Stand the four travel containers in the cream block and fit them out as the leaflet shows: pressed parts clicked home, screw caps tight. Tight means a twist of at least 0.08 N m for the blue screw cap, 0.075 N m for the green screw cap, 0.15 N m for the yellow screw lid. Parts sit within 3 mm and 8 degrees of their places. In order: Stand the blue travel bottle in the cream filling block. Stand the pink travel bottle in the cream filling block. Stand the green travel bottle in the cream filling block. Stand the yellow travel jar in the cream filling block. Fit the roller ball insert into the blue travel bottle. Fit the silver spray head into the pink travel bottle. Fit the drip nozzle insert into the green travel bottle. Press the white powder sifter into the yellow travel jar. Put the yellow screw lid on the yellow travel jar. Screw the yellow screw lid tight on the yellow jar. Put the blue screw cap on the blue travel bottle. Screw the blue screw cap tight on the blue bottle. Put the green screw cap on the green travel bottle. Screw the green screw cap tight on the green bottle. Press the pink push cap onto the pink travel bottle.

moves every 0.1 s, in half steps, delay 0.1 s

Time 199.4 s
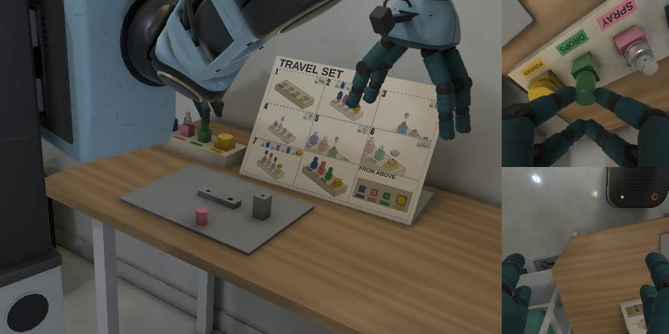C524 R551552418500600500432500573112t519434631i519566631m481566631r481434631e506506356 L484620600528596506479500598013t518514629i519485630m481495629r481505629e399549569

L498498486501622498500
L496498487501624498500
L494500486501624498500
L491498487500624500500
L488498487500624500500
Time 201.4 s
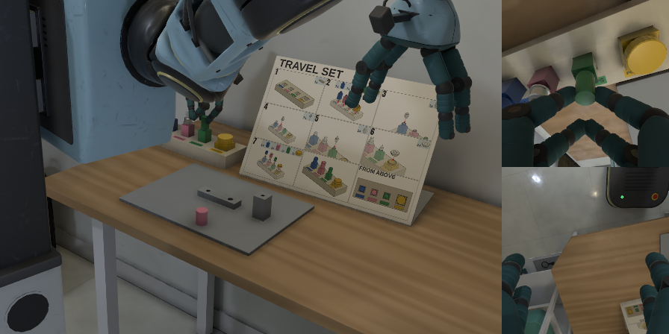C524 R551552418500600500432500573112t519434631i519566631m481566631r481434631e506506356 L477620597475595484555500417013t519514629i519485630m481495629r481505629e427549567

L498498499500508500500
L498498499500516500500
L497498501500522500500
L497498501501522498500
L498498499501516498500
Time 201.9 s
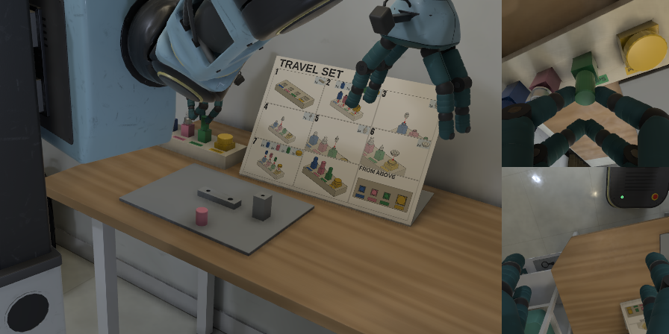C524 R551552418500600500432500573112t519434631i519566631m481566631r481434631e506506356 L476620597474595486548500412013t519514629i519485630m481495629r481505629e427549567

hold
hold
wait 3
L500498500500510500500
L499498502500518500500
L499498502500522500500
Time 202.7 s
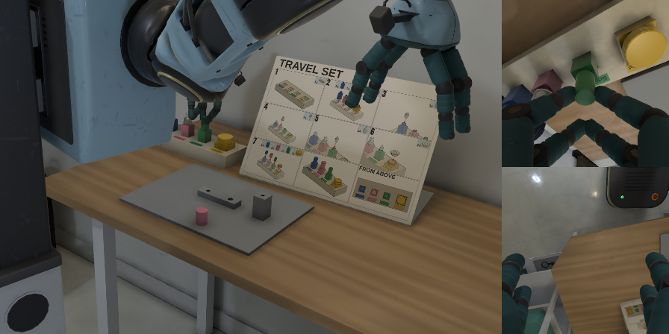C524 R551552418500600500432500573112t519434631i519566631m481566631r481434631e506506356 L476620597473596488542501409013t520514629i519485630m481495629r481505629e426549567

L497498501498522499500
L497500501498516499500i501539472
hold
L500500500i501539472
Li501538472
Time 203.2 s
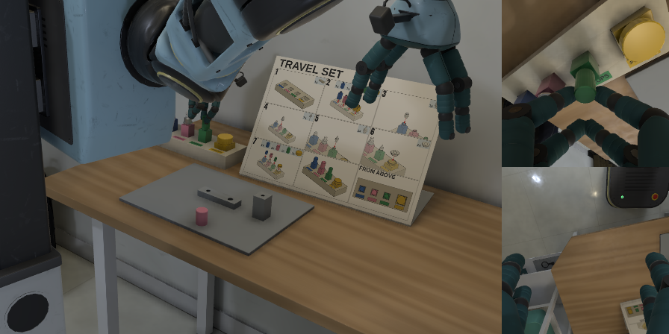C524 R551552418500600500432500573112t519434631i519566631m481566631r481434631e506506356 L476620598472596490532500405012t519514629i519486630m481495629r481505629e426549567

Li501538472
L499498497500502500500t499482492i501531481m500527481r500473482
Lt500494498i501511496m500510495r500490495
Lt500501500i500499500m500499500r500501500
L498500499t500503500i500497500m500497500r500503500
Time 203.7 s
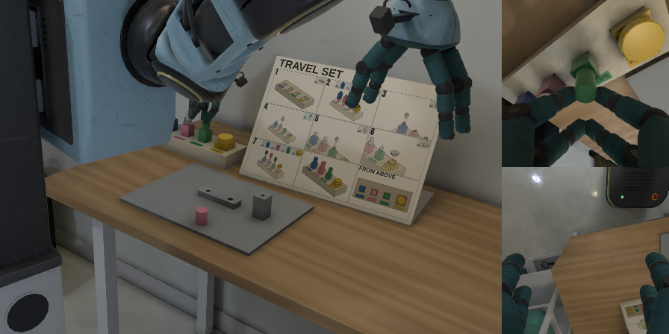C524 R551552418500600500432500573112t519434631i519566631m481566631r481434631e506506356 L476620598472595491531500405013t519514629i519486630m481495629r481505629e426549567

Lt500505500i500495500m500495500r500505500
hold
Lt500502500
Lt500499500i500499500m500492501r500508501
L498496499t500500501m500491501r500509501
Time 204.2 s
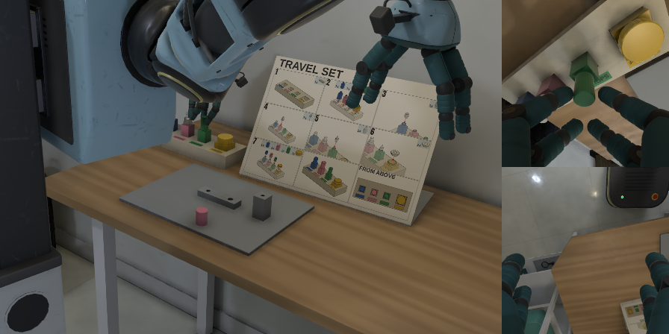C524 R551552418500600500432500573112t519434631i519566631m481566631r481434631e506506356 L476620598472595491531500405023t519520630i519480630m481490629r481511629e427549567

L498482499t500501501m500491501r500509501
L497468492t500505501i500496501m500491501r500509501
L499458459501498498500
L499460419501496498500t500505501i500495501m500494501r500506501
L501474384502494496500t500503500m500496500
